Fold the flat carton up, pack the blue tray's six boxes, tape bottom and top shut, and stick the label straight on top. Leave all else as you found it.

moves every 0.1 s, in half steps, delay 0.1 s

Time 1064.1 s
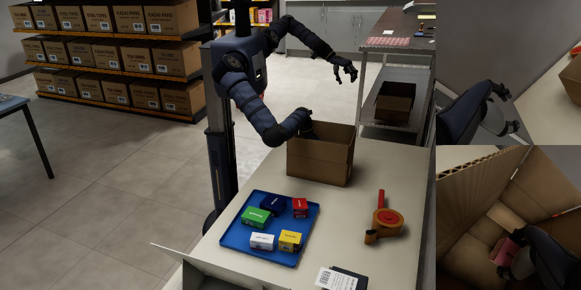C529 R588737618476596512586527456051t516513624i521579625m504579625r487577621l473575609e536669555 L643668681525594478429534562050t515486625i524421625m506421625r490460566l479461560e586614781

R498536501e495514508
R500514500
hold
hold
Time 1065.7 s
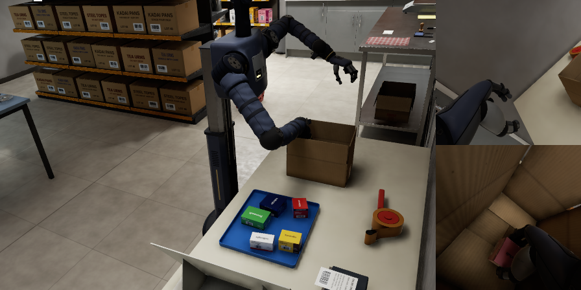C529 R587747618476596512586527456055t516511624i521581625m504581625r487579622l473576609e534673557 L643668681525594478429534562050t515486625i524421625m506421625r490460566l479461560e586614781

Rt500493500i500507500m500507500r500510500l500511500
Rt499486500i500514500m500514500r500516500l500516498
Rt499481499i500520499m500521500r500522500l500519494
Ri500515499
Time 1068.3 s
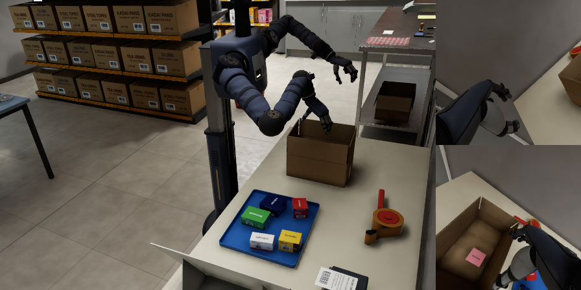C529 R587685597485597518585522452096t515489623i521605625m504605625r487605622l472604603e522645533 L643669681525594478429534562050t515486625i524421625m506421625r490460566l479461560e586614781

R458500349504508492500
R429500345504508492500
R402498346505508492500
R379504361505508490500
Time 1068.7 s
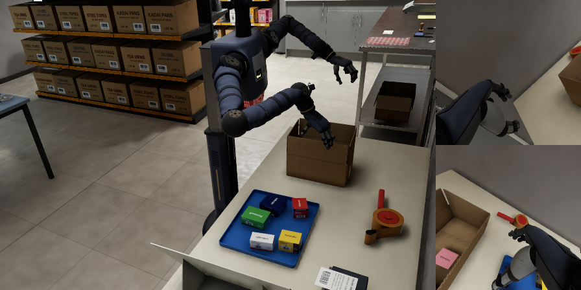C529 R577685564491597523583520449096t515489623i521605625m504605625r487605622l472604603e483632527 L643669681525594478429534562050t515486625i524421625m506421625r490460566l479461560e586614781

R364512383503508490500
R367534421504506492500
R384562461504506492500e411424554
R411590496504506494500
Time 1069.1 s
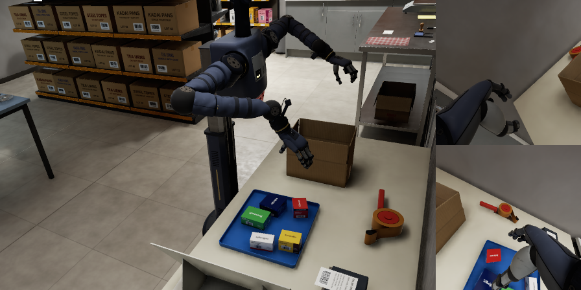C529 R549691543499597526582516445096t515489623i521605625m504605625r487605622l472604603e453611538 L643668681525594478429534562050t515486625i524421625m506421625r490460566l479461560e586614781

R439606526502506495500
R459616540
R476620539501502497500
R487622524
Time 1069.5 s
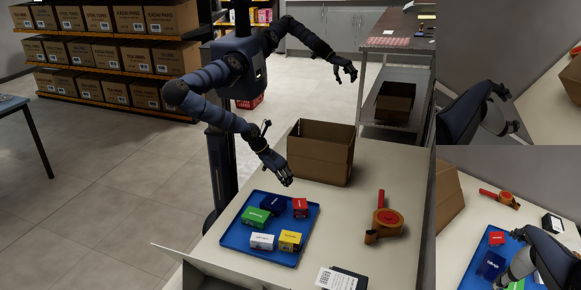C529 R537711547502596528581515443096t515489623i521605625m504605625r487605622l472604603e453613537 L643668681525594478429534562050t515486625i524421625m506421625r490460566l479461560e586614781

R492622507501502497500
R495598498
R497550499
R500512500
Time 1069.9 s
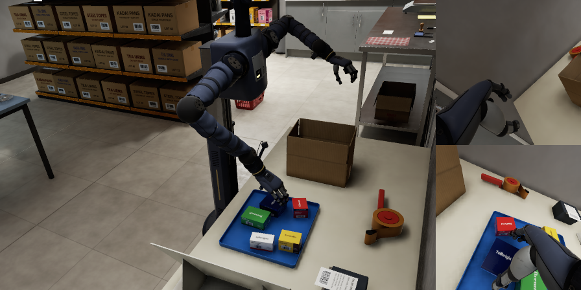C529 R535737550504596529580514442096t515489623i521605625m504605625r487605622l472604603e465627531 L643669681525594478429534562050t515486625i524421625m506421625r490460566l479461560e586614781

hold
hold
hold
hold
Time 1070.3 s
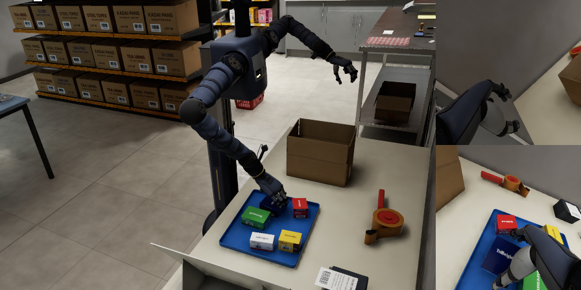C529 R535737550504596529580514442096t515489623i521605625m504605625r487605622l472604603e465627531 L643668681525594478429534562050t515486625i524421625m506421625r490460566l479461560e586614781

R501498497
R501498497
hold
hold
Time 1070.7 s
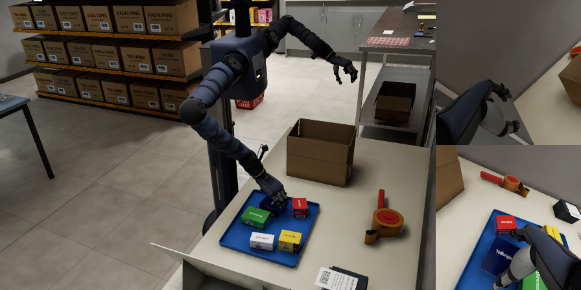C529 R535737550504596529580514442096t515489623i521605625m504605625r487605622l472604603e465627532 L643668681525594478429534562050t515486625i524421625m506421625r490460566l479461560e586614781

hold
R500522500
R501544502
R500552500
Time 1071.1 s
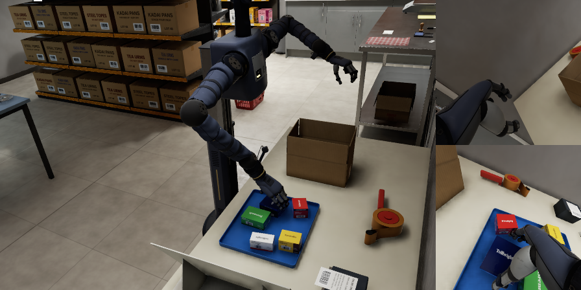C529 R535742550504596529580514442096t515489623i521605625m504605625r487605622l472604603e467630531 L643668681525594478429534562050t515486625i524421625m506421625r490460566l479461560e586614781

R500548500
R500530500
hold
hold
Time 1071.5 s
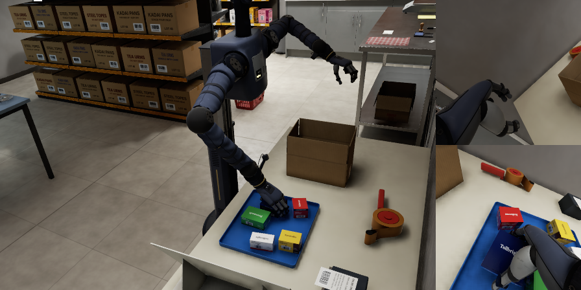C529 R535748550504596529580514442096t515488623i521605625m504605625r487605622l472604603e470635531 L643668681525594478429534562050t515486625i524421625m506421625r490460566l479461560e586614781

hold
hold
Rt500501501
Rt500501500i500495501m500495500r500495500l500496502
Rt500501500
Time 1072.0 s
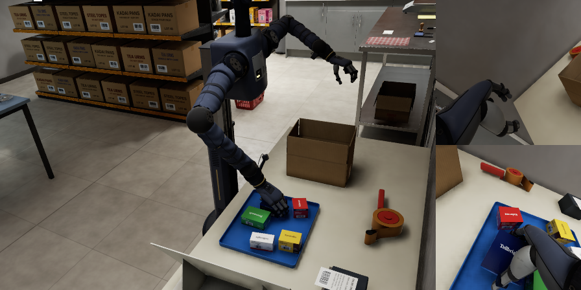C529 R535748550504596529580514442096t515486622i521603625m504604625r487604622l472602603e470635531 L643668681525594478429534562050t515486625i524421625m506421625r490460566l479461560e586614781

Ri500494500m500495500r500496500l500498501
Ri500495500m500495500r500495500
Ri500496500m500495500
Ri500495500m500495500r500495500l500503498
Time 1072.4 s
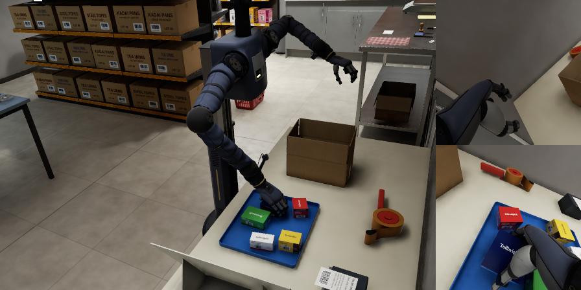C529 R535748550504596529580514442095t515486622i521596625m504597625r487597622l472600604e470635531 L643668681525594478429534562050t515486625i524421625m506421625r490460566l479461560e586614781

Ri500501500m500495500r500495500
Rt499506502i500499500m500500499r500494500l500504498
Rt499516504i500495501m500499500r500496500l500502499
Rt500526505i500488501m500496500
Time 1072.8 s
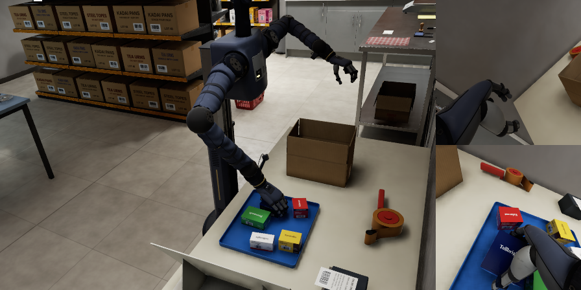C529 R535748550504596529580514442089t515490624i521594626m504595625r487594622l472605602e470635531 L643668681525594478429534562050t515486625i524421625m506421625r490460566l479461560e586614781

Rt501532504i499486501m500493500r500496500l500499501
Rt500529503i499485501m500492500r501494500
hold
Rt499525503i500483501m500491500r501493501
Rt499524502
hold
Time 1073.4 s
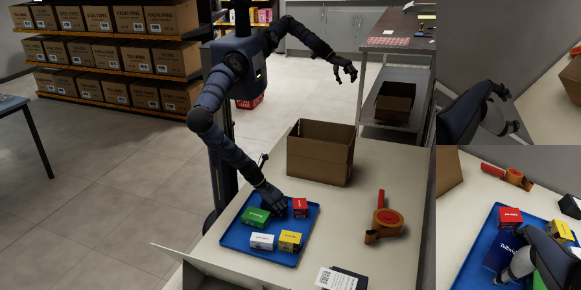C529 R535748550504596529580514442084t516495625i521594626m504595625r487595622l472604603e470635531 L643668681525594478429534562050t515486625i524421625m506421625r490460566l479461560e586614781

hold
R500460500
R500418500
R503392503
R506382506500498500500
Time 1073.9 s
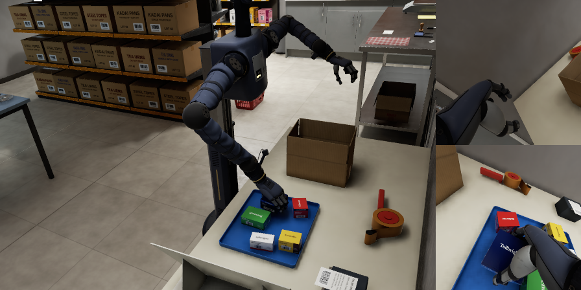C529 R535737550504596529580514442083t516496625i521594626m504595625r487595622l472603603e463625532 L643669681525594478429534562050t515486625i524421625m506421625r490460566l479461560e586614781

R510376498
R517376488t498523503m501491500r500494500
R534380471e463458526
R554388461502496499500
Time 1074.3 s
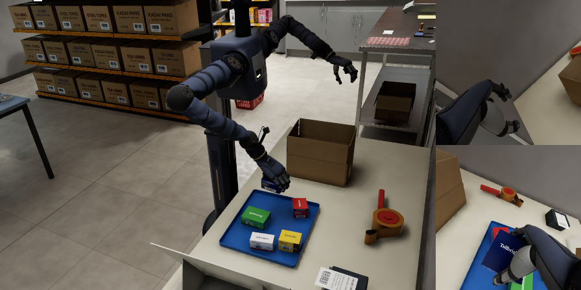C529 R538710548504596528580514442085t515494625i521594626m504595625r487595622l472603603e452612538 L643668681525594478429534562050t515486625i524421625m506421625r490460566l479461560e586614781

R583404483
R605424515503496501500
R626452554501496502500
R634478583500496500500
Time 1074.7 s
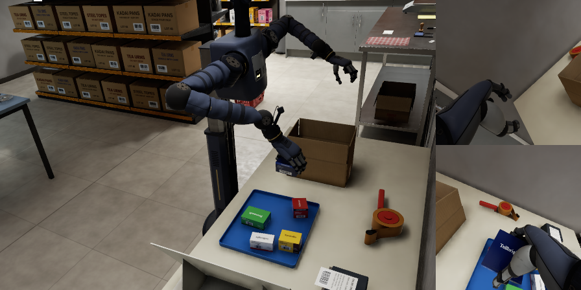C529 R557691547503596529582514445087t515493624i521594626m504595625r487595622l472603603e463620532 L643668681525594478429534562050t515486625i524421625m506421625r490460566l479461560e586614781

R628494607500496500500
R613498623500496500500e660582478
R592498630499496498500e657570498
R572498634499496498500e648562516
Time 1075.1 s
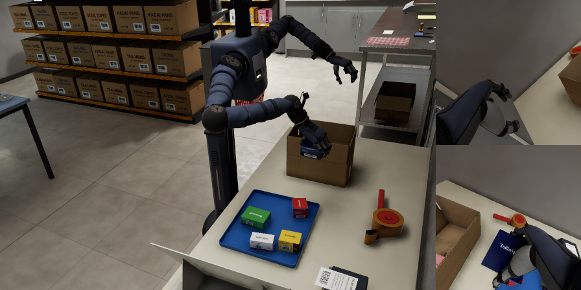C529 R583689571502596529584515447087t515493624i521594626m504595625r487595622l472603603e497638527 L644668681525594478429534562050t515486625i524421625m506421625r490460566l479461560e586614781

R551500630500496500500e636554529
R539498620499496498500e621544539
R537500608499496498500e607538544
R544500597500496500500e604530552
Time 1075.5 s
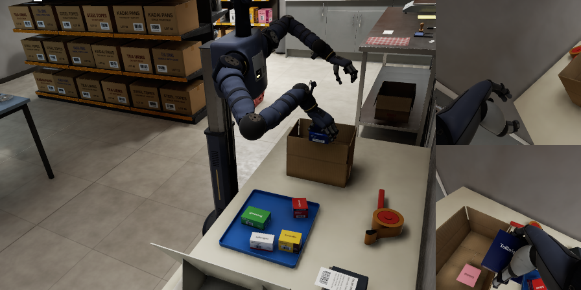C529 R594689598502596529585514449087t515493624i521594626m504595625r487595622l472603603e524648535 L643668681525594478429534562050t515486625i524421625m506421625r490460566l479461560e586614781

R564500589500494500500t499526503i500484501m500492500e605520560
R576500581500494500500e597512563
R552498549502496499500
R519498517
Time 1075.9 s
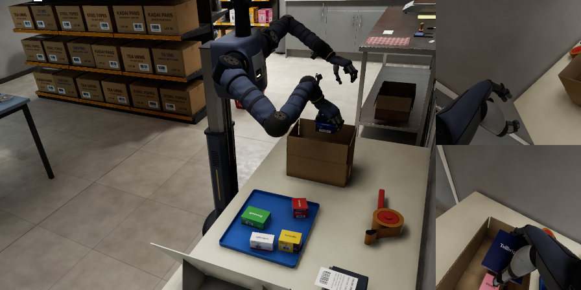C529 R608690616500596529587514453084t515496625i521594626m504595626r487595622l472603603e542652547 L643669681525594478429534562050t515486625i524421625m506421625r490460566l479461560e586614781

hold
hold
hold
hold
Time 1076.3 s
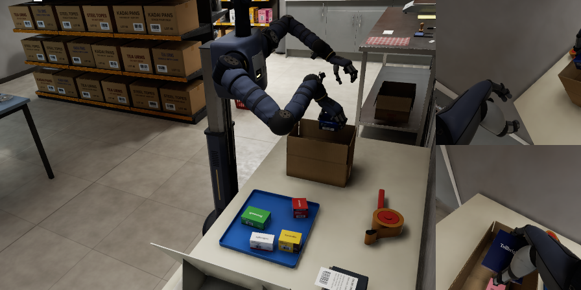C529 R608689617501596530587514453084t515496625i521594626m504595626r487595622l472603603e542652547 L643668681525594478429534562050t515486625i524421625m506421625r490460566l479461560e586614781

R501500504
R499500503
hold
R497500499t499522502i499483500m500491499r501493501
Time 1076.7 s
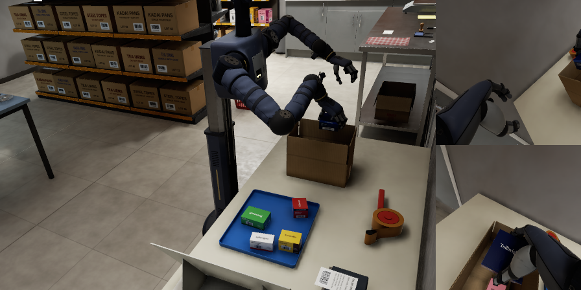C529 R608690617500596530587514453084t515496625i521594626m504595626r487595622l472603603e542652547 L643669681525594478429534562050t515486625i524421625m506421625r490460566l479461560e586614781

hold
hold
R506542500
R515584499
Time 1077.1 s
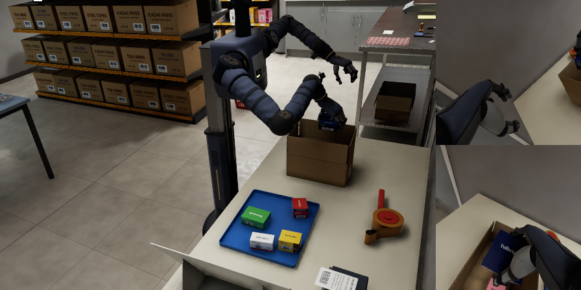C529 R609690617501596530587514453083t515495625i521593626m504594625r487594622l472603603e542653547 L643669681525594478429534562050t515486625i524421625m506421625r490460566l479461560e586614781

R515602499e486540516
R515598499e488536515
R513596500e489536517
R511592500
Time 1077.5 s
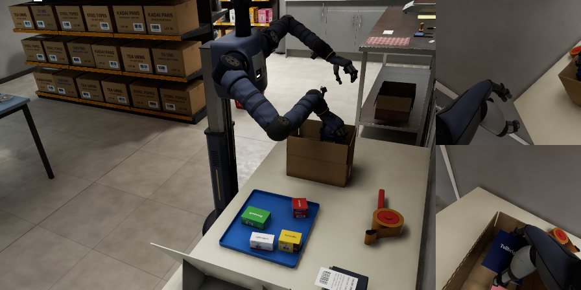C529 R612712617500595530587514453083t515495625i521593626m504594625r487594622l472603603e539662551 L643669681525594478429534562050t515486625i524421625m506421625r490460566l479461560e586614781

R510590498
R508586499
R504578499e495526521
R502570499
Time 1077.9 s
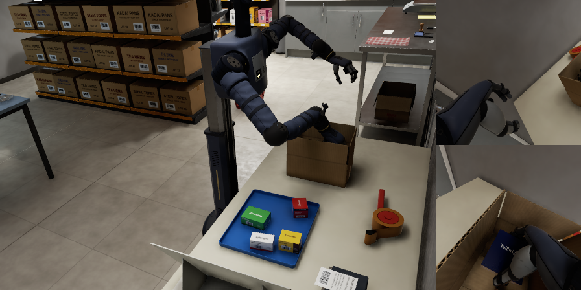C529 R614731617500595530587514453083t515495625i521593626m504594625r487594622l472603603e537669556 L643668681525594478429534562050t515486625i524421625m506421625r490460566l479461560e586614781

R500564500
R500560500
R500544500
R498528501
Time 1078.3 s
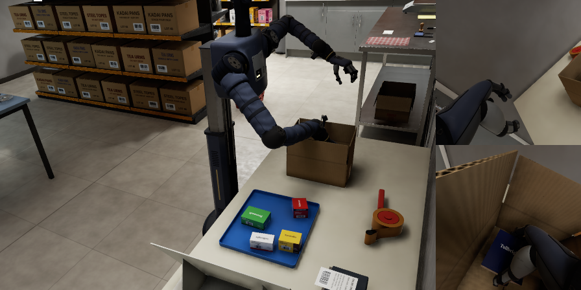C529 R614745617500595530587514453083t515495625i521593626m504594625r487594622l472603603e536674560 L643669681525594478429534562050t515486625i524421625m506421625r490460566l479461560e586614781

R497516499
hold
hold
hold
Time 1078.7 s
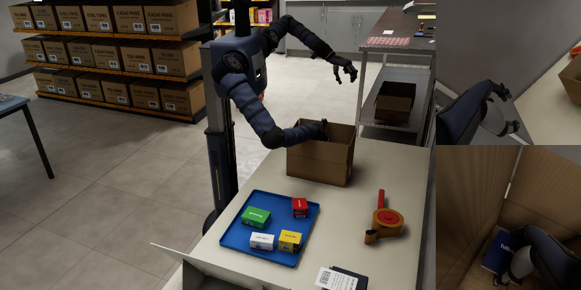C529 R615747618501595530587513453083t515495625i521593626m504594625r487594622l472603603e536674561 L643669681525594478429534562050t515486625i524421625m506421625r490460566l479461560e586614781

Re505494496
Re517478489
R495506498e531464487
Re536458487
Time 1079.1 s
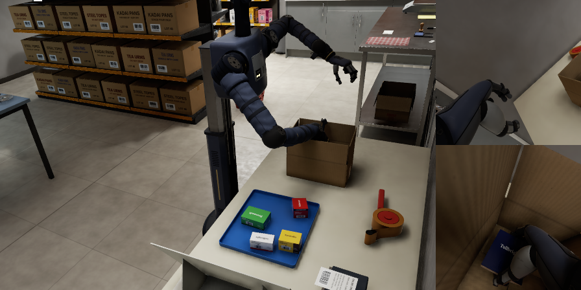C529 R614747618501595530587513453083t515495625i521593626m504594625r487594622l472603603e538672560 L643669681525594478429534562050t515486625i524421625m506421625r490460566l479461560e586614781

Re539454490
Re540452494
R501502496e540452498
Re532460501
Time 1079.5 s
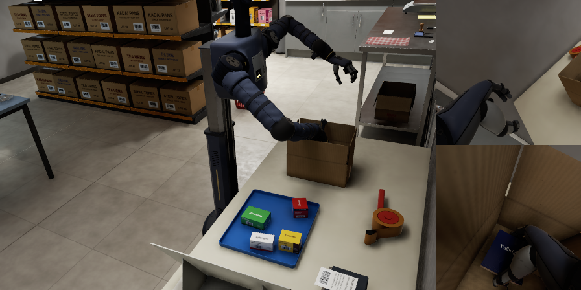C529 R614747618501595530587514453083t515495625i521593626m504594625r487594622l472603603e548661558 L643669681525594478429534562050t515486625i524421625m506421625r490460566l479461560e586614781

hold
hold
hold
R499502498500498500500t499512502i500492501m500496500r500498500
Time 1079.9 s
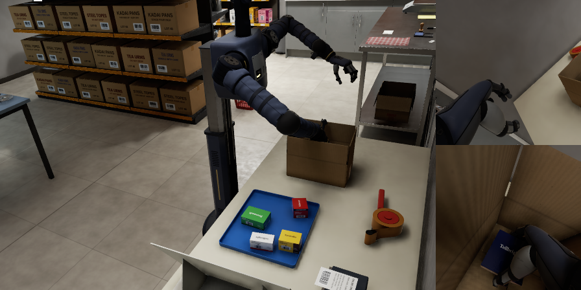C529 R614747617501596530587514453083t515495625i521593626m504594625r487594622l472603603e550658558 L643668681525594478429534562050t515486625i524421625m506421625r490460566l479461560e586614781

Rt500501500i500499500m500499500r500499500
Rt500499500i500501500m500501500r500501500
Rt500498500i500502500m500503500r500503500
R499502498t499499500i500503500m500504500r500504500
Rt499500500
